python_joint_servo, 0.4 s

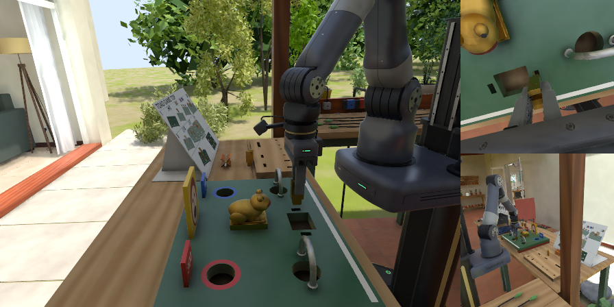R joints -25 29 109 0 43 34, 381 151 105, -1 0 -100, -15 -99 0, 16. Torso joints 507. Base. Camera 599 677 393, -12 -93 -34, -99 14 -5
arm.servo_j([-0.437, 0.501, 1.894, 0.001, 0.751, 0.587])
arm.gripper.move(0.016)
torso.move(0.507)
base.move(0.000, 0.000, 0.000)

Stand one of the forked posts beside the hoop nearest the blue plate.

arm.servo_j([-0.439, 0.520, 1.891, -0.002, 0.737, 0.586])
arm.gripper.move(0.000)
